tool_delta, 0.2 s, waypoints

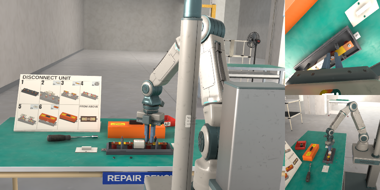R 47 439 1315, 0 100 -1, 89 0 -46, 13. Base. Camera 1339, 1 18 98, 100 -4 0

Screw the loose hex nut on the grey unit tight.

R500500500500500495488 B500500500
